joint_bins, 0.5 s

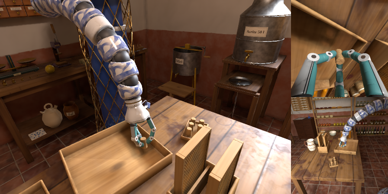R joints 0 32 -25 -10 -1 -13 19, 795 264 82, 26 17 -95, 80 51 31, 17, tips 0 -18 145, 14 8 144, -14 8 144. Torso joints 674. Camera 1281 285 539, -88 -1 -48, 2 100 -5

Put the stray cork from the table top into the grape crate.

121 120 140 133 112 127 120 6 128 119 133 140 135 136 116 134 135 128
